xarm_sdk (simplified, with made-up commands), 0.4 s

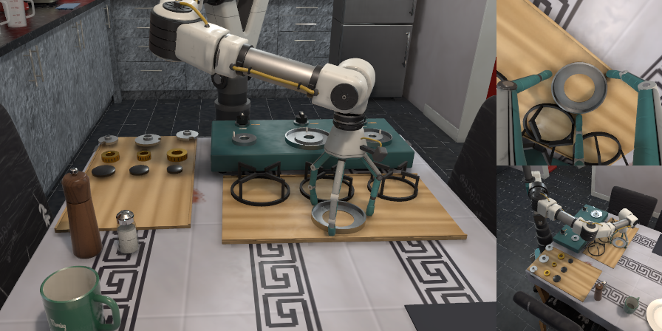R 613 -323 21, 0 0 -100, -64 -77 0, 126, tips 0 -69 199, 60 34 200, -60 35 200. Base. Camera 1028 -1093 549, -59 68 -44, 75 66 1
arm.set_servo_cartesian([613.2, -323.3, 20.9, 180.0, -0.1, -39.5])
arm.set_gripper_position(610)
arm.move_thumb(0.0, -68.9, 199.3)
arm.move_index(59.6, 34.5, 199.6)
arm.move_middle(-60.5, 34.6, 199.5)
base.move(0.0, 0.0, 0.0)

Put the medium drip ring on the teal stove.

arm.set_servo_cartesian([613.1, -322.9, 21.1, 180.0, 0.0, -39.5])
arm.set_gripper_position(533)
arm.move_thumb(0.0, -58.9, 199.3)
arm.move_index(52.8, 30.8, 199.6)
arm.move_middle(-53.7, 31.2, 199.5)
base.move(0.0, -0.1, 0.0)
